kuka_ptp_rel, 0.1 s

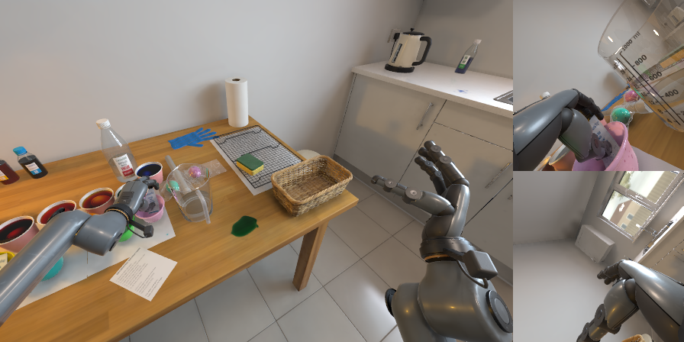R joints -15 19 -16 137 -51 -19 142, 499 -167 308, 72 67 17, 62 -74 28, 96, tips 17 -13 122, 29 106 124, 6 107 125, -18 107 121. L joints -28 48 21 114 -161 21 -145, 517 468 49, 62 17 -77, -74 -20 -64, 40, tips 17 -17 124, 26 -73 125, 6 -73 125, -13 -40 67. Torso joints 544. Camera 133 21 549, 75 19 -64, 25 -97 0

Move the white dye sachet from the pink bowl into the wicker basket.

L: PTP_REL {A1 -0.19, A2 -0.02, A3 0.12, A4 0.24, A5 -0.33, A6 -0.10, A7 0.34}
L: GRIP(31.8)
L: SET_thumb({thumb_x 0.0, thumb_y -1.1, thumb_z 0.0})
L: SET_index({index_x -0.2, index_y 1.5, index_z 0.0})
L: SET_middle({middle_x 0.0, middle_y 1.6, middle_z 0.0})
